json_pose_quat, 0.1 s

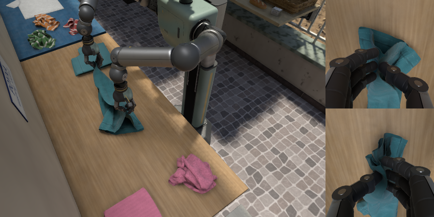R 540 -208 1042, 2 0 -100, -100 1 -2, 1, tips 0 -4 141, 23 12 147, 0 14 146, -23 11 147. L 546 175 1020, 0 0 -100, 99 -15 0, 0, tips 0 7 143, 23 -11 147, 0 -11 146, -23 -11 147. Base. Camera 794 883 1898, -35 -53 -77, -83 56 -1
{"right": {"position": [0.540, -0.208, 1.042], "rotation": [0.006, -0.704, 0.711, -0.005], "gripper": 0.001, "thumb": [0.000, -0.004, 0.141], "index": [0.023, 0.012, 0.147], "middle": [0.000, 0.014, 0.146], "ring": [-0.023, 0.011, 0.147]}, "left": {"position": [0.546, 0.175, 1.020], "rotation": [0.001, 0.757, 0.654, 0.001], "gripper": 0.000, "thumb": [0.000, 0.007, 0.143], "index": [0.023, -0.011, 0.147], "middle": [0.000, -0.011, 0.146], "ring": [-0.023, -0.011, 0.147]}, "base": [0.000, 0.000, 0.000]}

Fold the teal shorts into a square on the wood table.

{"right": {"position": [0.550, -0.206, 1.043], "rotation": [0.010, -0.704, 0.711, -0.006], "gripper": 0.000, "thumb": [0.000, 0.004, 0.137], "index": [0.023, 0.011, 0.147], "middle": [0.000, -0.003, 0.138]}, "left": {"position": [0.551, 0.175, 1.042], "rotation": [0.005, 0.754, 0.657, 0.007], "thumb": [0.000, -0.003, 0.138], "middle": [0.000, 0.004, 0.139], "ring": [-0.023, -0.012, 0.147]}}
